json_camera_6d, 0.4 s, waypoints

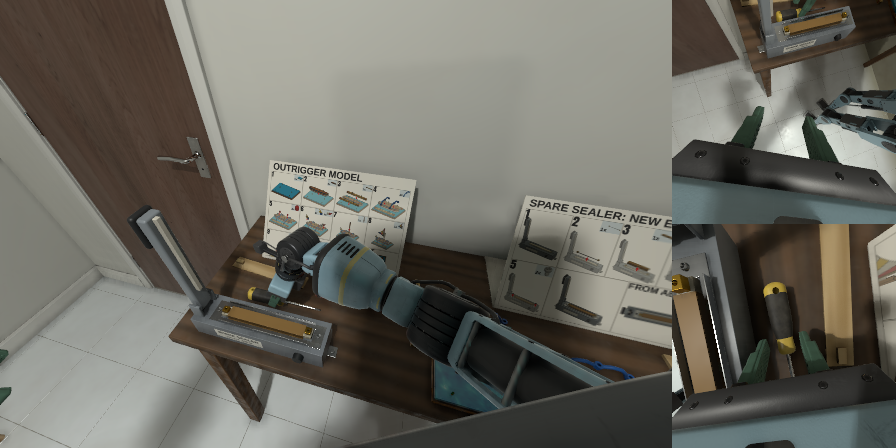R -154 184 706, -37 64 67, 22 -64 73, 42. L -436 193 341, 33 44 83, 71 47 -53, 55. Base. Head -10 41. Camera 642, 0 -75 -66
{"right": {"position": [-0.154, 0.184, 0.706], "rotation": [-0.904, -0.416, -0.095, 0.219, -0.643, 0.734], "gripper": 0.042}, "left": {"position": [-0.436, 0.193, 0.341], "rotation": [0.622, -0.767, 0.156, 0.708, 0.466, -0.531], "gripper": 0.055}, "base": [0.000, 0.000, 0.000], "head": [-0.182, 0.715]}

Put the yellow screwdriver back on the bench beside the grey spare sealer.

{"right": {"position": [-0.135, 0.111, 0.636], "rotation": [-0.904, -0.416, -0.093, 0.219, -0.641, 0.736], "gripper": 0.042}, "left": {"position": [-0.436, 0.193, 0.341], "rotation": [0.622, -0.767, 0.156, 0.708, 0.466, -0.531], "gripper": 0.055}, "base": [0.000, 0.000, 0.000], "head": [-0.183, 0.714]}
